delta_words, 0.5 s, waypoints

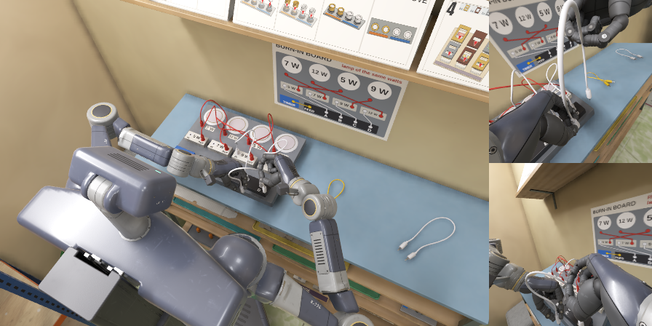R -46 949 592, -76 59 29, 13 -30 95, 0, tips 19 38 107, 21 51 108, 6 45 63, -10 43 56, -22 42 51. L -117 1079 614, 29 93 -23, -77 7 -64, 2, tips 14 -37 124, 25 -57 126, 6 -50 124, -10 -43 56, -22 -42 51. Base. Camera 1202, -8 83 55, 100 9 0

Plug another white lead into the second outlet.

R left 45 away 25 tipnear 26 cw 11 tipleft 27t500509496i500494496m500500500r500500500l500500500 L left 42 down 6 away 86 tipaway 3 tipleft 1 close 2t502489496i497510497m500501500r500500500l501501501 B500500500
